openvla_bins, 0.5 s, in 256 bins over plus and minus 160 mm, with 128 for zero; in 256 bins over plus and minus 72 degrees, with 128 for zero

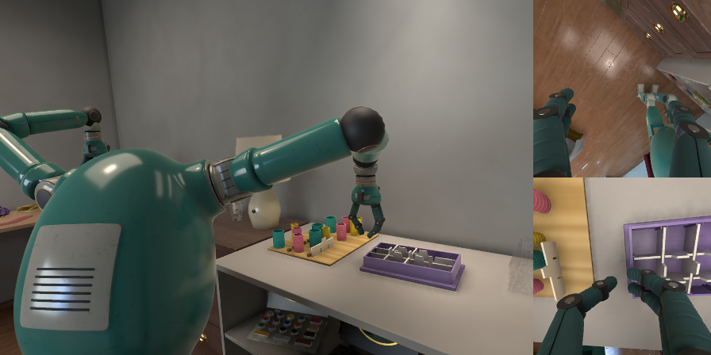R 310 166 973, 7 98 18, 76 7 -65, 13, tips 0 -16 146, 12 14 147, -12 15 147. L -633 7 1182, 7 99 12, 98 -5 -18, 126, tips 0 75 145, 12 -74 147, -12 -74 147. Base. Camera 404, -7 -99 -12

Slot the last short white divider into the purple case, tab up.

51 126 196 143 128 150 26 128 128 128 128 128 128 128 127 128 128 128 128 128 128 128 255 128 128 128 128 128 128 128 128 128 128 128 128
